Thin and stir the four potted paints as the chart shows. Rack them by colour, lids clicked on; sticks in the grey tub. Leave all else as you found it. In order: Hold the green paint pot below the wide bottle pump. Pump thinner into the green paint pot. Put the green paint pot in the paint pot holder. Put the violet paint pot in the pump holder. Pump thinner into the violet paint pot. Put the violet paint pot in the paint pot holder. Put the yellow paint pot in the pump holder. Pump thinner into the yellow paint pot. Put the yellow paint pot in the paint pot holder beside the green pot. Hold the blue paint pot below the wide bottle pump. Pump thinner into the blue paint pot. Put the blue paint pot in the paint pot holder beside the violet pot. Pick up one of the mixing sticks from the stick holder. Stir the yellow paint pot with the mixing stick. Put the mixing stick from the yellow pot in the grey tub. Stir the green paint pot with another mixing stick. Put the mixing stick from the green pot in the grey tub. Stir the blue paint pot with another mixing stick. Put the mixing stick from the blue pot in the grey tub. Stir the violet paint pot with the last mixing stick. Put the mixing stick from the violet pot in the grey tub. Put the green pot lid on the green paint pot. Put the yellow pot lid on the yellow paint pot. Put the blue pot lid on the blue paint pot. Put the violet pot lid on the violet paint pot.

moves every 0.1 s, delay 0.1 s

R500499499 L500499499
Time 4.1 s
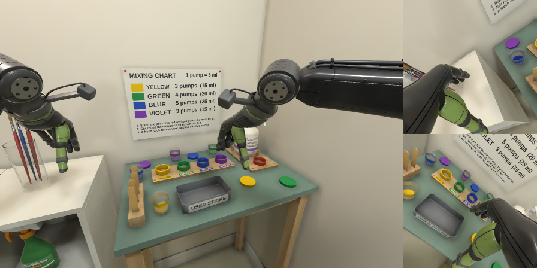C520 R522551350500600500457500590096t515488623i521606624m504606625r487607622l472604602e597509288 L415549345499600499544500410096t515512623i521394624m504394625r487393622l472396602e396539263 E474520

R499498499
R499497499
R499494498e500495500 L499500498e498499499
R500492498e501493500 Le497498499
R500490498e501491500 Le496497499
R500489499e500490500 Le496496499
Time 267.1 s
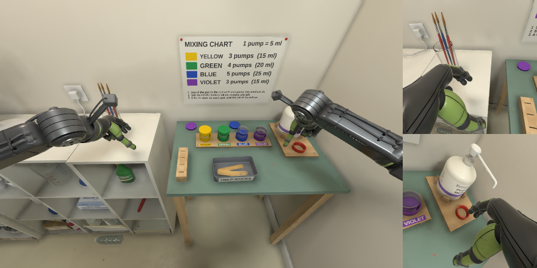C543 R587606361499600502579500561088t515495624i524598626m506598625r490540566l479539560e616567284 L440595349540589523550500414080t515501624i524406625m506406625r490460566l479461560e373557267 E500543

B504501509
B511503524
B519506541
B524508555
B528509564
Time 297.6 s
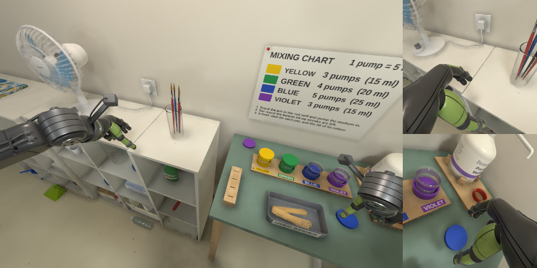C543 R621628301500600500599500516083t515498625i524597626m506596625r490540566l478539560e634551237 L439595350540589523550500414080t515501624i524406625m506406625r490460566l479461560e373557267 E500543

R497517499t500503499i500497499m500495500
R498518500t500503500m500495500
R499516499t500504500i500497500m500495500
R500513499t500505500i500494500m500495500
R500508499m500495500
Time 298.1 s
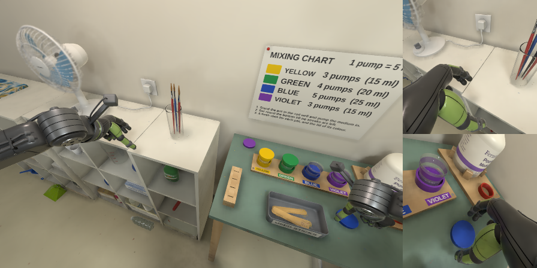C543 R620637301500600500599500517071t515503624i524592625m506587625r490540566l478539560e634556240 L439595350540589523550500414080t515501624i524406625m506406625r490460566l479461560e373557267 E500543

R500504499t500504500i500495500m500495500
R499502499t500505500i500495500m500495500
R499500499t500505500i500495500m500495500
Rt500504500i500495500m500495500
Rt500499500i500495500m499500500
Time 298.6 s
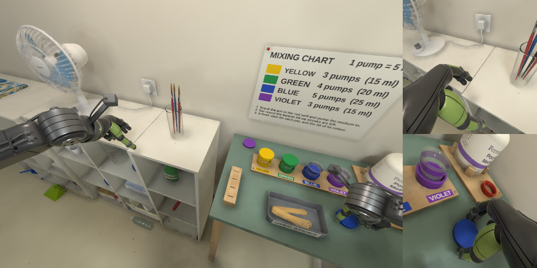C543 R620640301500600500599500516056t515510624i523583625m506581625r490540566l478539560e634557240 L439595350540589523550500414080t515501624i524406625m506406625r490460566l479461560e373557267 E500543

Ri500495500m500501500
Rt500503500i500499500m500498500
Rt501512500i500498500m500495500r500500499l501501498
Rt501518498i500495499m500492498r500500497
Rt501523497i499490499m500489498l501500497
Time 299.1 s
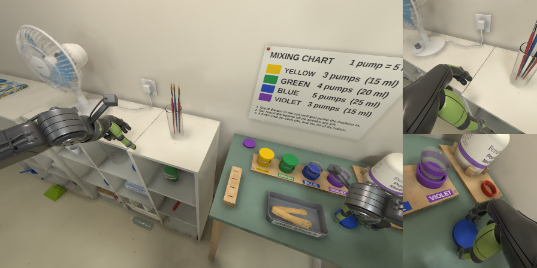C543 R620640301500600500599500516054t515511625i524580625m506580625r490540565l479539559e634557240 L439595350540589523550500414080t515501624i524406625m506406625r490460566l479461560e373557267 E500543

R500499499t502532493i498483497m500484495r500500497l501500497
R500497499t502534492i498482497m500482495r500500497
R499492499t503536491i498480497m500480495r500500497l500500498
R499487499r500501497l500500498
R497487502500498500500t503537490i498481496m499481495l500500498
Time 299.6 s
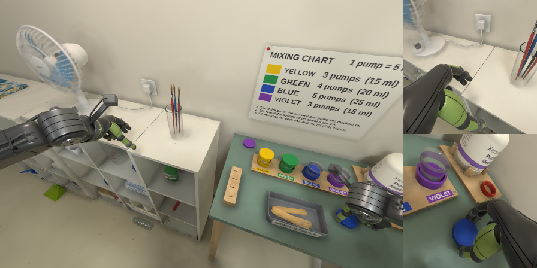C543 R620638301500600500599500517051t515513625i524579625m506578625r490540561l479539555e634557240 L439595350540589523550500414080t515501624i524406625m506406625r490460566l479461560e373557267 E500543

R495488505500497499500i498480496m500485496r500501497l500501498
R489484511500494500500
R484477519500491500500
R482473527500489500500i497479496m500485495r500501499l500501499
R483471533500487500500
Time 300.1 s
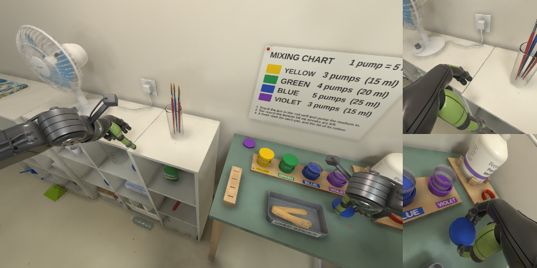C543 R615630306500600500597500525049t515514624i525579626m506576625r490541557l478540552e634557241 L439595350540589523550500414080t515501624i524406625m506406625r490460566l479461560e373557267 E500543

R487472538500487500500
R490475541501487500500r500501499l500501499
R494479544501486500500e494511524
R497482544501486500500
R498488540501487500500
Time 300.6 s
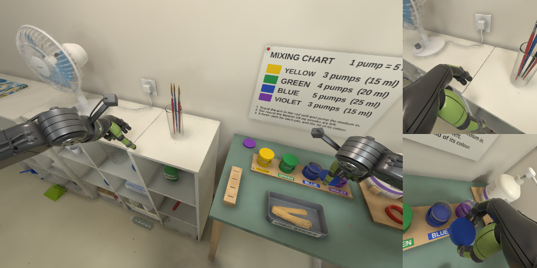C543 R609617328500600500588500548049t515514624i525579626m506576625r490542556l478542551e631564252 L440595350540589523550500414080t515501624i524406625m506406625r490460566l479461560e373557267 E500543

R498495533500488500500
R499501521501491500500
R500504509501495500500
R500504501
R500501499
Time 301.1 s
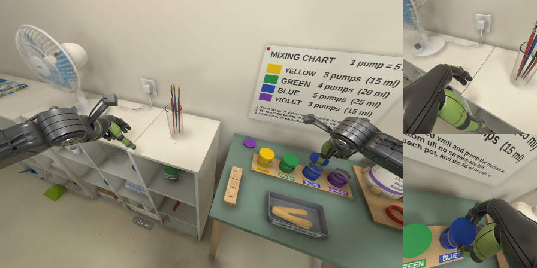C543 R608615342500600500577500563049t515514624i525579626m506576625r490543556l478542551e629568259 L440595349540589523550500414080t515501624i524406625m506406625r490460566l479461560e373557267 E500543

hold
hold
R502506496503500500500
R505512493505500500500
R504514493504500500500t505536490
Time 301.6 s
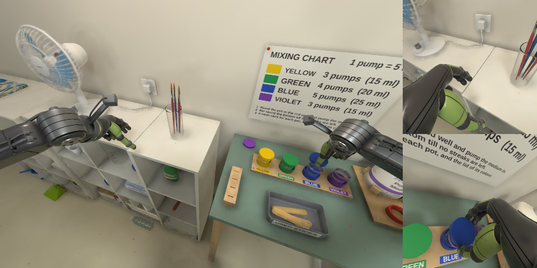C543 R609616342500600502577499563049t515514624i525579626m506576625r490543556l478542551e629568258 L439595349540589523550500414080t515501624i524406625m506406625r490460566l479461560e373557267 E500543

R502513496
R499511499
R499508500
hold
hold
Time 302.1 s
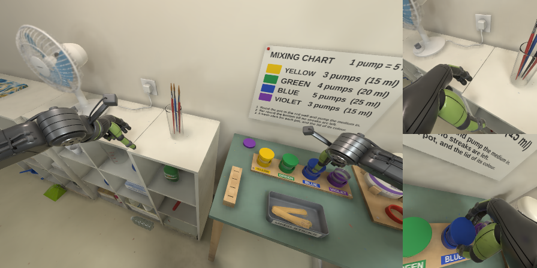C543 R610623341500600505577497563049t516514624i525579626m506576625r490543556l478542551e630568256 L439595350540589523550500414080t515501624i524406625m506406625r490460566l479461560e373557267 E500543

hold
hold
R500500499t502528494i497484497m500489497
R500501499t500510499i499494499m500496499
Rt500499500i500501500m500501500
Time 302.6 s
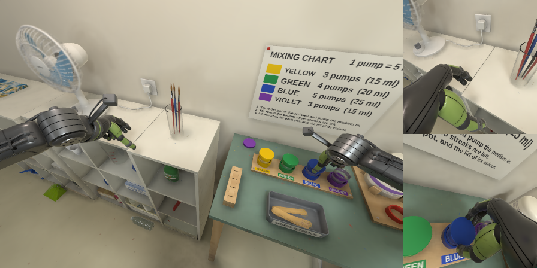C543 R610624341500600505577497563049t516513624i524580626m506576625r490543556l478542551e630569256 L439595349540589523550500414080t515501624i524406625m506406625r490460566l479461560e373557267 E500543

Rt500497500i501503500m500503500
Rt500496500i500505500m500505500
R499499500t499491500i500511500m500511500r500500503l501498502
R498499501t499493500i499507500r500499504l500499503
R497498502t499497500i499502500m500506500r500498507l501498505
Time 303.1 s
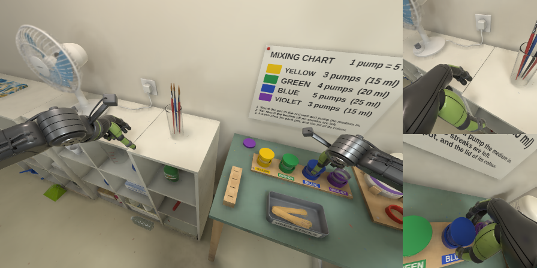C543 R610624341500600505577497563062t516507625i525586626m506583625r490542557l478542551e630569256 L439595349540589523550500414080t515501624i524406625m506406625r490460566l479461560e373557267 E500543

R497497502t499501500i499498500r500499504l500499503
R498497502r500500503l501498503
Rr500500502l501499503
Rt500501500
Rr500500502
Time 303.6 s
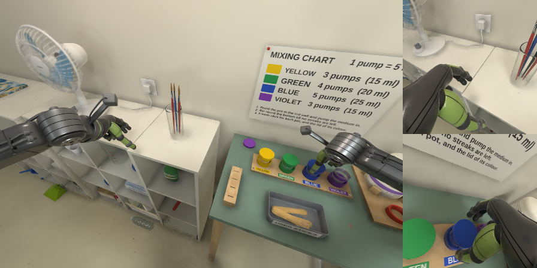C543 R609624342500600505577497563068t515505625i524588626m506588625r490541563l479539557e629570257 L440595349540589523550500414080t515501624i524406625m506406625r490460566l479461560e373557267 E500543

Rr500500502l500500501
Rt500504500i500496500m500495500l500500501
Rr500499501
Rt500504500i500496500m500495500
Rt500504500i500496500m501495500
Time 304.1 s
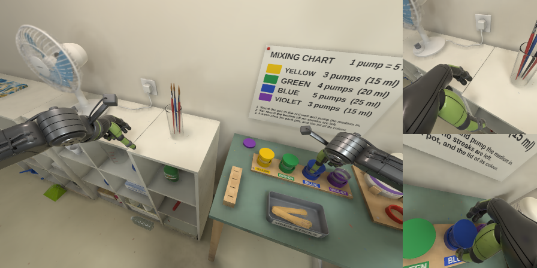C543 R609624342500600505577497563062t515508625i524585626m506585625r490541566l479539559e629570257 L440595349540589523550500414080t515501624i524406625m506406625r490460566l479461560e373557267 E500543

Rt500504500i500496500m501495500
Rt500504500i500495500m500495500
Rt500499500i500495500m499500500
Rt500501500i500499500m500499500
Rt501515499i500495500m500494499r500500498l500501499
